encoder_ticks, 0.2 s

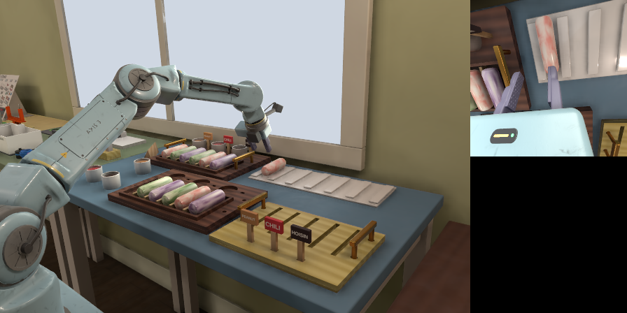R joints -21 61 -44 56 35 57 139, 822 48 96, 48 3 -87, 7 -100 1, 42. Torso joints 486. Base. Camera -89 -628 415, 72 63 -29, 65 -76 -5
1811,2737,1549,2684,2448,2696,3634,42,486,0,0,2048

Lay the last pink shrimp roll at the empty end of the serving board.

1865,2805,1541,2536,2422,2761,3664,42,486,0,0,2048
